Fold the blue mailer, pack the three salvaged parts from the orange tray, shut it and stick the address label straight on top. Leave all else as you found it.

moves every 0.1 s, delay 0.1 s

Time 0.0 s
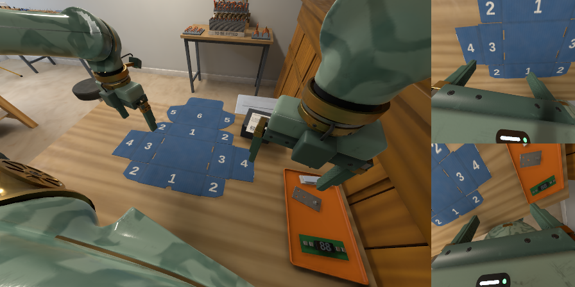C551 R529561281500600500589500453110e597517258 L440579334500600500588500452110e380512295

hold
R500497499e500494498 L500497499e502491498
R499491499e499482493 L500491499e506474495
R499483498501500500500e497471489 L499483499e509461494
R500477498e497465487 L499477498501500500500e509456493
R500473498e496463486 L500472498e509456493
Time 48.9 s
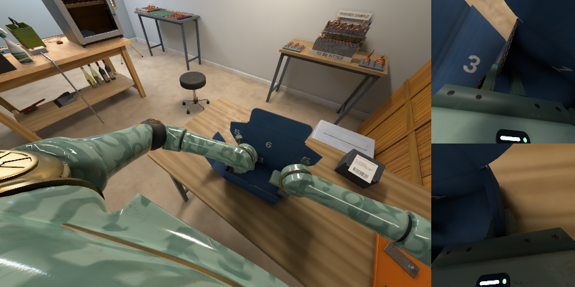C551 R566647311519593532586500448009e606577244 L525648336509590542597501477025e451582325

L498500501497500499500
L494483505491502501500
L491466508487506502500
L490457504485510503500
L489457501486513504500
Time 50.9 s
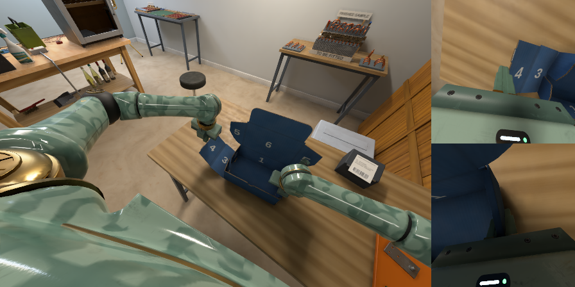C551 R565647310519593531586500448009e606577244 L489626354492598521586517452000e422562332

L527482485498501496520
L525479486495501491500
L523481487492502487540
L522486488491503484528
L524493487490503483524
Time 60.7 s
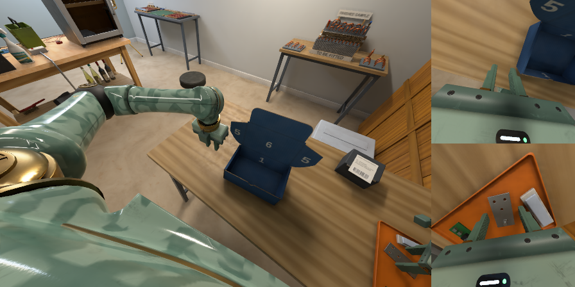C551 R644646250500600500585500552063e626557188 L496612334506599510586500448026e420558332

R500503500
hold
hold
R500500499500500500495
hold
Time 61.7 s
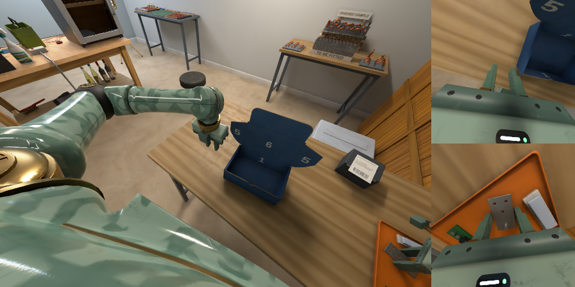C551 R644648250500600500585500553048e626558189 L496612334506599510586500448026e420558332

hold
R500500500500500500495
hold
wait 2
R500494500
R499486500
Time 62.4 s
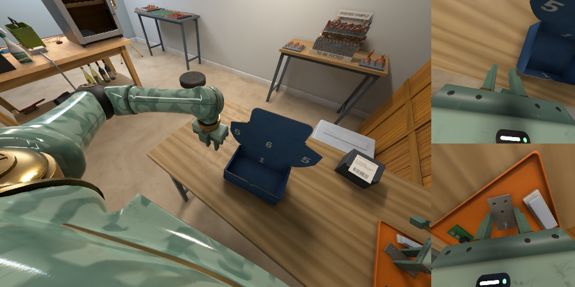C551 R644648250500600500585500553044e626558189 L496612334506599510586500448026e420558332

R497473501
R493462504
R486454510500502500500
R477452516500503500500
R466460523500506500500e503492509
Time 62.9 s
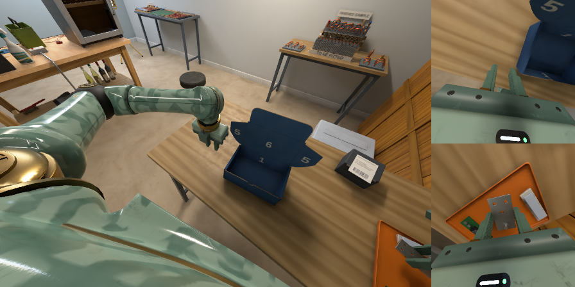C551 R641633252500600501586500552044e626552185 L496612334506599510586500448026e420558332

R456470530500510501500e504498520
R448482535500514501500
R443491538500516500500
R441496539500517500500
R441496540500518500500
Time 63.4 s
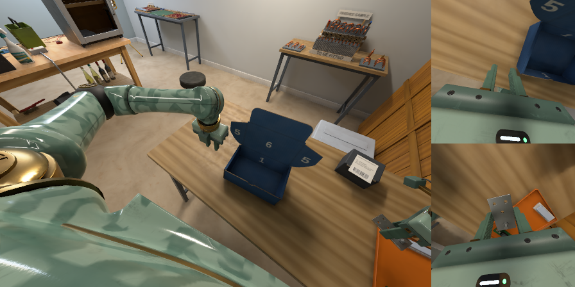C551 R618620268500600500594499534044e628552196 L496612334506599510586500448026e420558332

R441496540500519501500
R441496539501518501500
R441497539501518500500
R441498539501518500500
R441499539500517500500
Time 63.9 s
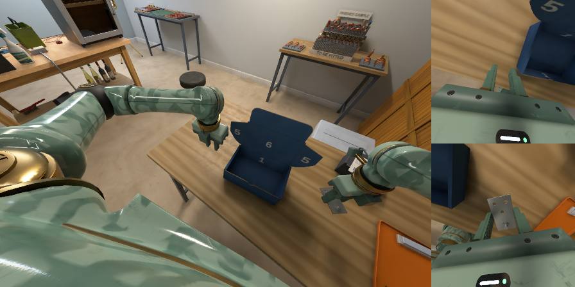C551 R590618287500600500600500505044e623557226 L496612334506599510586500448026e420558332

R441500538500517501500
R441500538501517501500
R440501538501517500500
R440501539501517500500
R442503538501516501500
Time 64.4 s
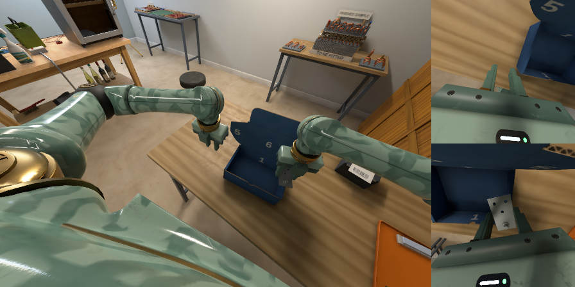C551 R556618309501600499596499471044e605557256 L496612334506599510586500448026e420558332

R446508535501514501500
R452516531501512500500
R465529523502509500500
R478539515502505501500
R490543507501502501500
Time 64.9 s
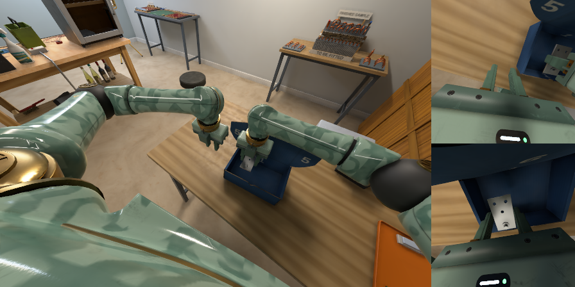C551 R529625326501600499587499450044e577560273 L497612334506599510586500448026e421558332

R498542502
R501533500
R502523500
R502516500
R501514499
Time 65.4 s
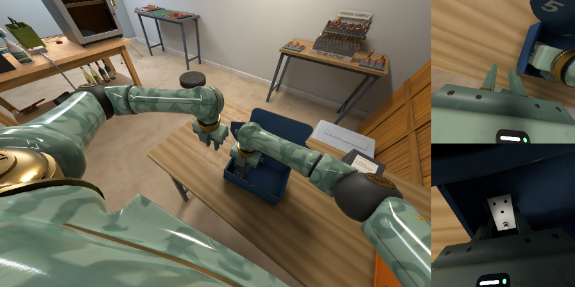C551 R526644329500600500586500448044e568571272 L496612334506599510586500448026e421558332

R501509499
R501505499500500500510
hold
hold
hold
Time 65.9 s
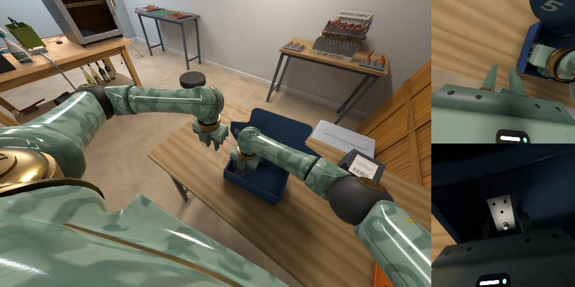C551 R527648329500600500586500448054e567573271 L496612334506599510586500448026e420558332

hold
hold
R500490499
R500477499
R500461500
R500452498
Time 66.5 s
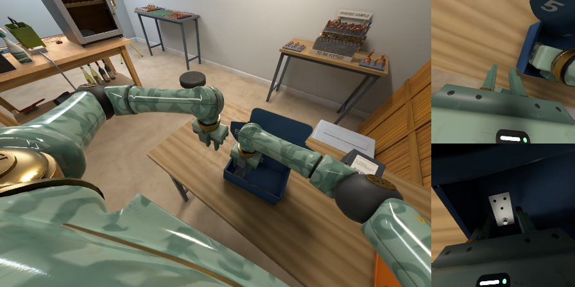C551 R527642328500600500586500448054e569571272 L496612334506599510586500448026e420558332

R503450494
R507455491500500500508
R512472489500498500500
R515489486499496500500
R523496479499492500500
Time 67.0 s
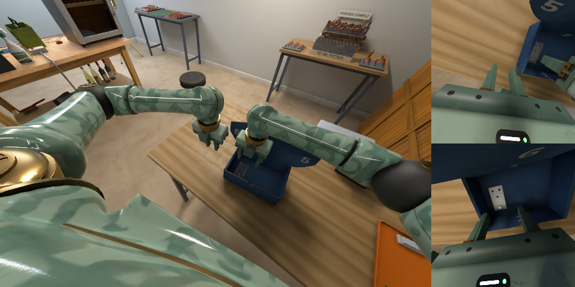C551 R530622324500600501587500450062e580559273 L496612334506599510586500448026e420558332

R531497471499488500500
R540496462499484500500
R546496456499482500500
R549495453499481500500
R549495453499481500500
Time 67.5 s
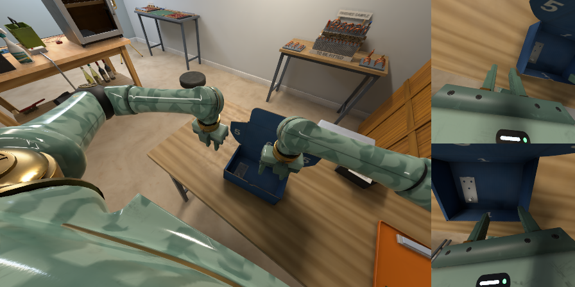C551 R549620307500600501597500474062e601558260 L496612334506599510586500448026e420558332

R549496453499481500500
R548497453499481500500e536500443
R548498453499480499500e531500439
R547499452499479499500
R547501451499478500500
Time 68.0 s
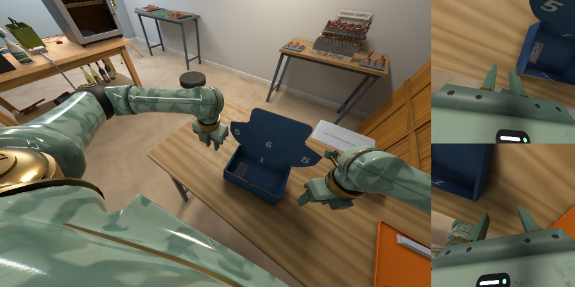C551 R574618282500600501600500509062e622558231 L496612334506599510586500448026e420558332

R546502450499477500500
R546503450499476499500
R545503450499476499500
R546502450499477500500
R545502451499477500500
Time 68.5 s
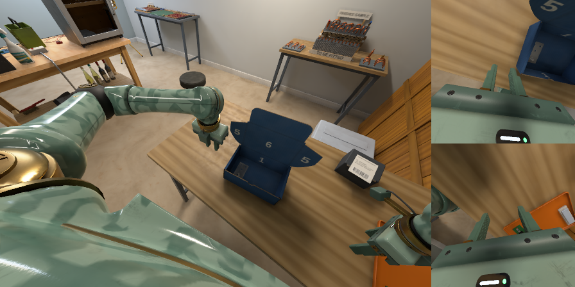C551 R598619256500600501587500550062e628552194 L496612334506599510586500448026e420558332

R545504452499477500500
R543507452499478500500
R539514456500481499500
R535523462500485499500
R528530470500491500500
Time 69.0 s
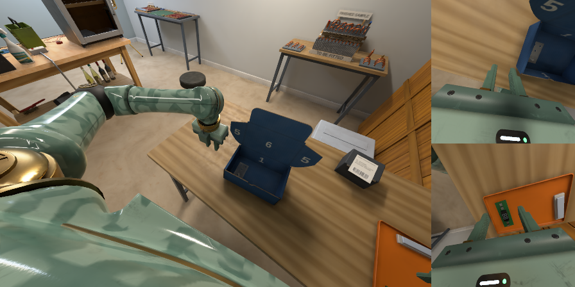C551 R621624232500600500563500578062e621539167 L496612335506599510586500448026e420558332

R520533478500495500500
R512527486
R507519491
R503509496
hold
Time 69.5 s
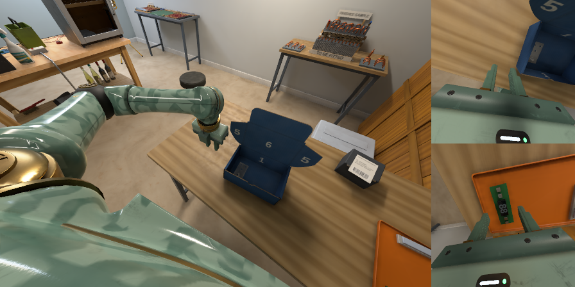C551 R629637223499600501557500582062e620539165 L496612334506599510586500448026e420558332

hold
R500499500
R500501500500500500495
R500509500
R500518501
R500521501
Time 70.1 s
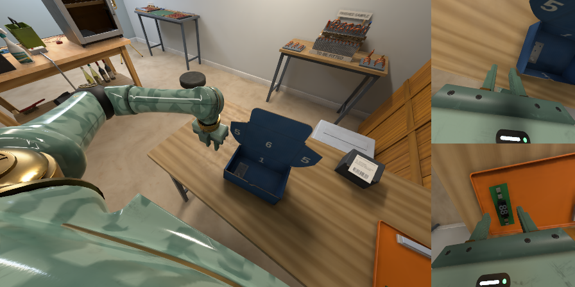C551 R629641223500600500557500582057e620540166 L496612335506599510586500448026e421558332

R500519500
R500513499
R500507500
hold
hold
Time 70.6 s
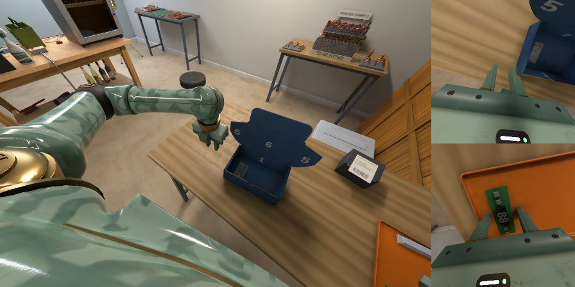C551 R629648223500600500558500582057e622544170 L496612334506599510586500448026e420558332

R499500499500500500495
hold
R500500499500500500495
R500500500
R500500500500500500495
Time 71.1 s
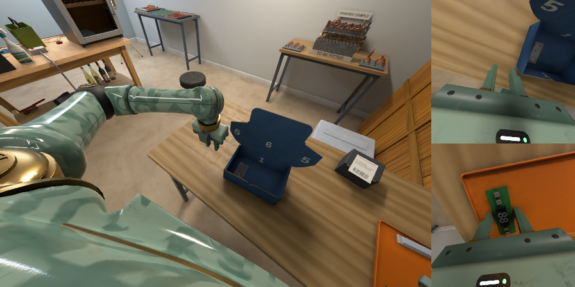C551 R629648223499600501558500582046e622544170 L496612334506599510586500448026e420558332

hold
R500500500500500500495
hold
R500500499500500499495
hold
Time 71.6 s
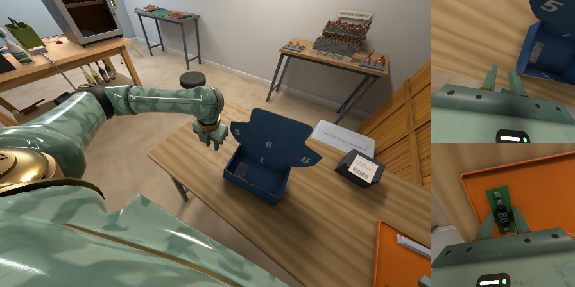C551 R629648223499600501558500582039e622544170 L496612334506599510586500448026e420558332

hold
hold
R500494500
R499487500
R498475502
R495464505
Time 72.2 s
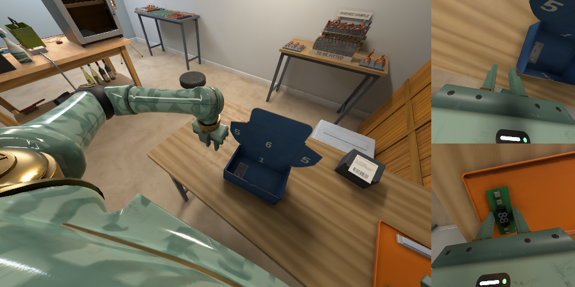C551 R629646223500600500558499582039e621542169 L496612334506599510586500448026e420558332

R489456512500501501500
R482454518499502501500
R475460527500506500500
R468469536500511500500
R460482543500516501500
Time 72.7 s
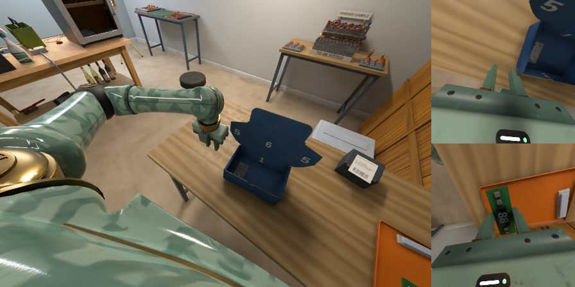C551 R622625231501600500561499579039e620537165 L496612335506599510586500448026e420558332

R456491548500519501500
R454496550500521500500e516528555
R453497550501522500500e511526563
R455497550501522500500e506522566
R454497549500522500500
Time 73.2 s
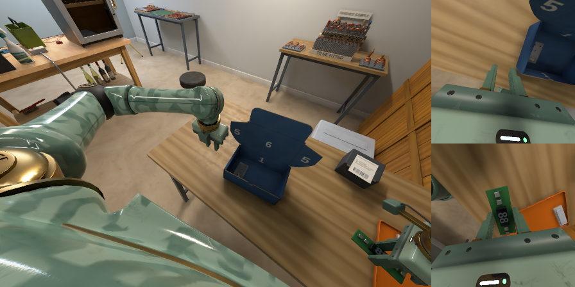C551 R599619255500600500584500554039e627550189 L496612334506599510586500448026e420558332

R454497550500523500500
R454497550501524500500
R455498551501526500500
R456499552501529501500
R459501553501534501500
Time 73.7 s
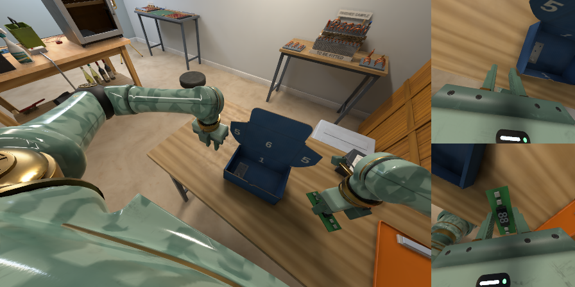C551 R576618282501600499599499515039e623557227 L496612334506599510586500448026e420558332

R461504553502537500500
R465511549502534500500
R469519542501529500500
R477531529501520501500
R486540517502511501500
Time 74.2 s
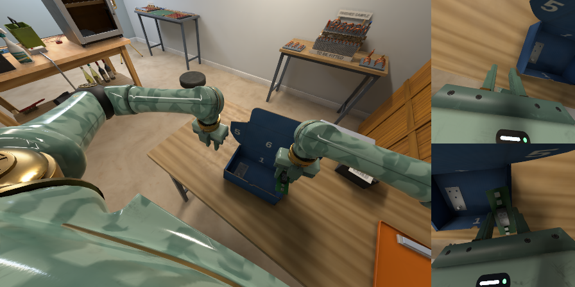C551 R556622308501600499590499457039e605559255 L496612334506599510586500448026e421558332

R494543507
R499541502501501500500
R501532499
R501522499
R501516499
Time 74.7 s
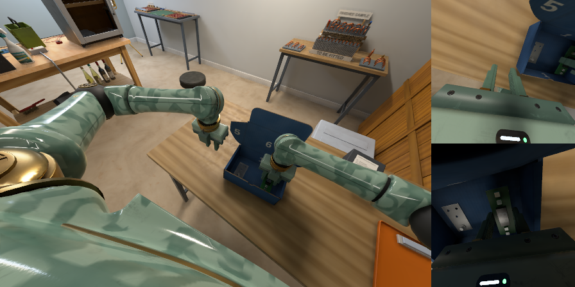C551 R552641313500600500586499448039e596571258 L496612334506599510586500448026e420558332

R501514499
R501510499
R500505499500500500510
hold
hold
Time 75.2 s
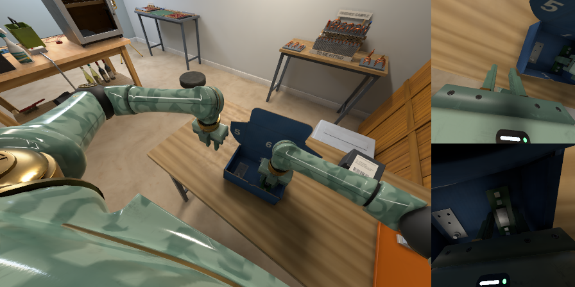C551 R552648313500600500586500448043e595574257 L496612334506599510586500448026e420558332

hold
hold
hold
R500490500
R500477500
R500461499
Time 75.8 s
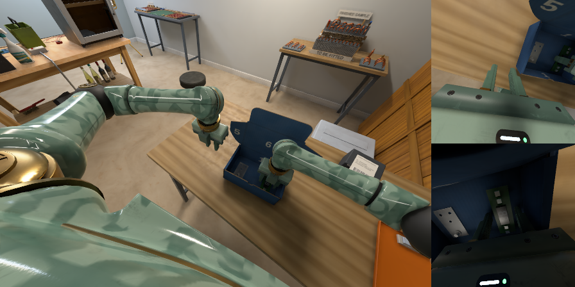C551 R552647313500600500586500449049e595573257 L496612334506599510586500448026e420558332

R500452497
R503449495
R508455492500501500504
R512472489499504500500
R517488487499509500500
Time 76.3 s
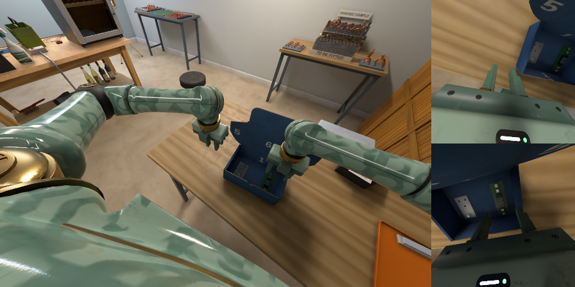C551 R555622311500600501585500447053e603560257 L496612334506599510586500448026e420558332

R527495482499516500500e521497478
R537494476500522500500
R548493470500528500500
R555493466500531500500
R559495466500531500500
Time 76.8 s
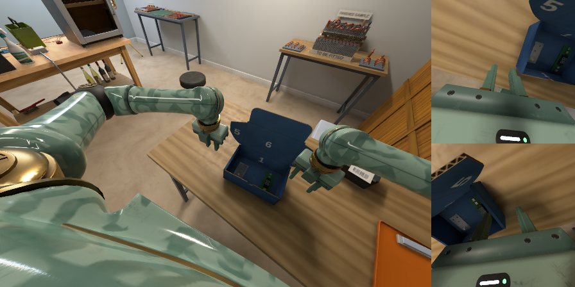C551 R570620301500600500564500424053e615556244 L496612334506599510586500448026e420558332

R561497468500530500500
R562499470499528500500
R562501471499526500500
R563502472499524500500
R563502473500524500500
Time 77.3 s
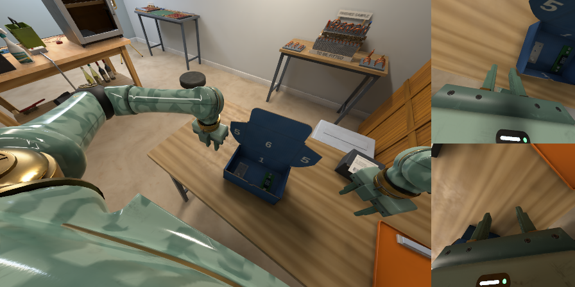C551 R602618284500600500517500401053e627550217 L496612334506599510586500448026e420558332

R563502473500524499500
R563503473500524499500
R563504473500523499500
R561506474500522500500
R556514476500519500500
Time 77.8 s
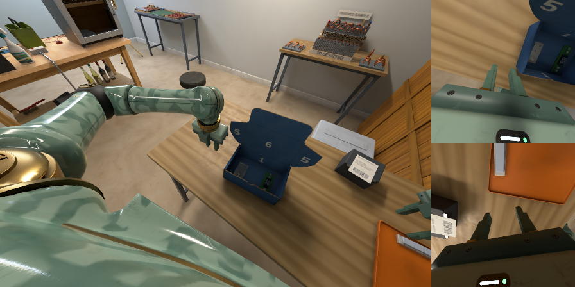C551 R639621268500600500469500405053e629548199 L496612334506599510586500448026e420558332

R549523479500515499500
R538530484500509499500
R528533488500505499500
R518529492
R510520496
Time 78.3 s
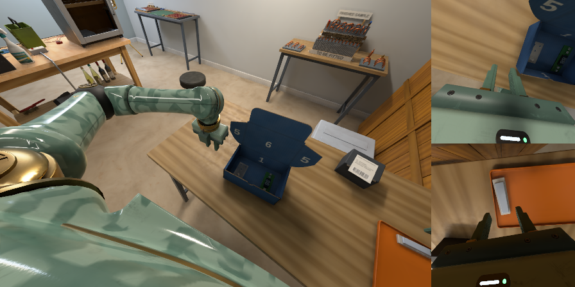C551 R661634259499600500450499414053e628552199 L496612334506599510586500448026e420558332

R504510499
hold
hold
hold
R495501501500500500495
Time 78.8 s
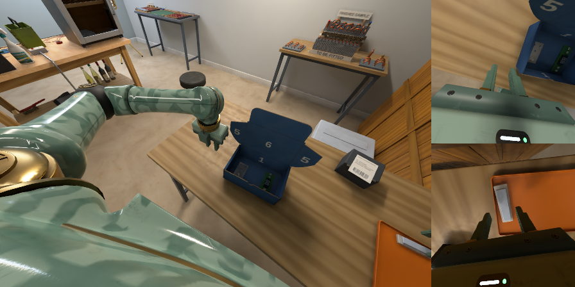C551 R662638258500600500450500413053e628555201 L496612334506599510586500448026e420558332

R490503502500501500500
R487504502500502500495
R488503502
R493504501500500500495
R497506500500500500500
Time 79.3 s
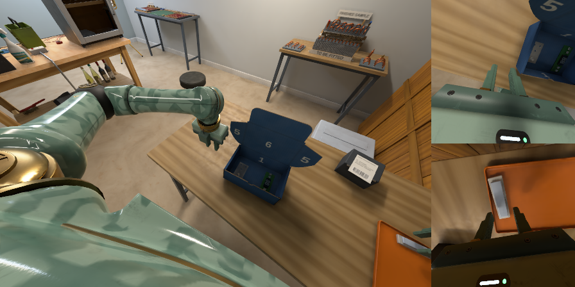C551 R658640259500600500449500414038e628555200 L496612334506599510586500448026e420558332

R499508500500500500495
R500508500
R500508500500500500495
R500508499
R500507499
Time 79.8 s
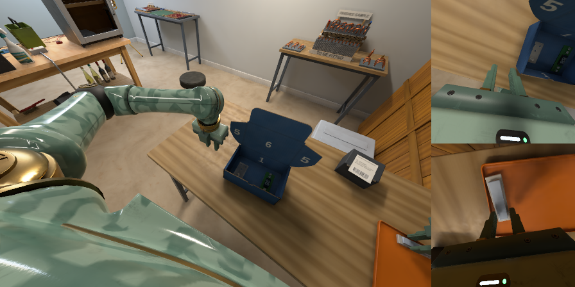C551 R657644260500600500449500414028e627557201 L496612334506599510586500448026e420558332

R500505500
R500503500
hold
hold
R500500500500500500495
hold
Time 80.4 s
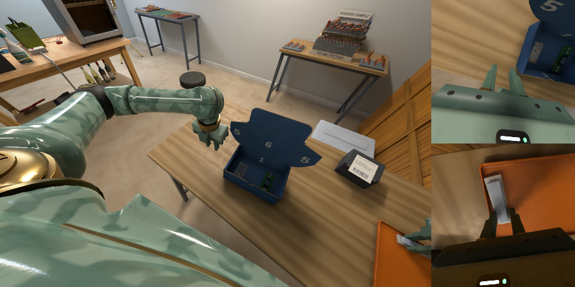C551 R657646259500600500449500414028e627558202 L496612334506599510586500448026e420558332

hold
R500499499500500500495
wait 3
R499500500500500500495
hold
hold
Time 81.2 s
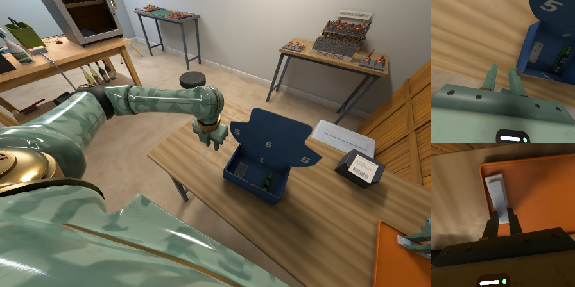C551 R657646259500600500449500414021e627558202 L496612334506599510586500448026e420558332

R500493500
R499485500
R497471501
R494459502
R485453506500497500500
R474455510500494500500
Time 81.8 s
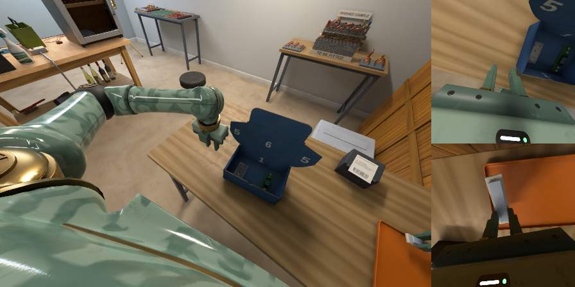C551 R656638260500600500449500414021e628553198 L496612334506599510586500448026e420558332

R459466517499488501500e502485499
R448479522499483501500e502491509
R439489527499479501500e501500516
R435495529500477501500e500505523
R432497529500477501500
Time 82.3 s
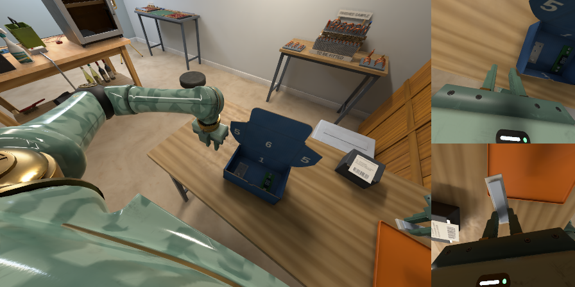C551 R634620269501600500471500404021e629548199 L496612334506599510586500448026e420558332

R433497529500477500500
R433497529500476500500
R434497529500476501500
R434497530500476501500
R434498530500475501500
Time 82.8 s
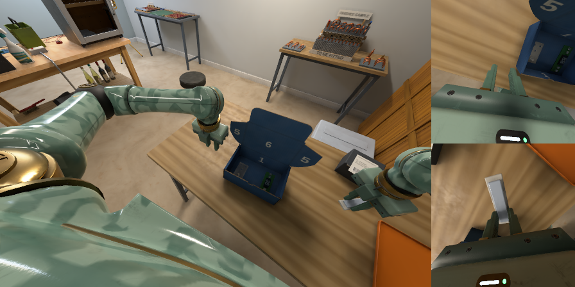C551 R603618283501600500509500400021e627551219 L496612334506599510586500448026e420558332

R434499531500474501500
R435501531500473500500
R436502532501472500500
R437503532501472500500
R439506531501473501500
